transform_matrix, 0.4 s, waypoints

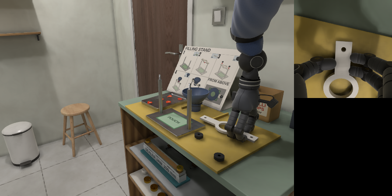R 902 -496 12, 0 0 -100, -97 24 0, 26, tips 0 -25 158, 15 23 159, -15 23 159. Base. Camera 232 -606 386, 74 58 -34, 60 -80 -5
matrix: -0.237 -0.972 0.002 0.902 -0.972 0.237 0.002 -0.496 -0.002 -0.002 -1.000 0.012; gripper: 0.026; thumb: 0.000 -0.025 0.158; index: 0.015 0.023 0.159; middle: -0.015 0.023 0.159
base: 0.000 0.000 0.000

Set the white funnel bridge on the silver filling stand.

matrix: -0.237 -0.972 0.002 0.903 -0.972 0.237 0.002 -0.495 -0.002 -0.002 -1.000 0.021; gripper: 0.011; thumb: 0.000 -0.011 0.151; index: 0.015 0.011 0.154; middle: -0.015 0.010 0.154
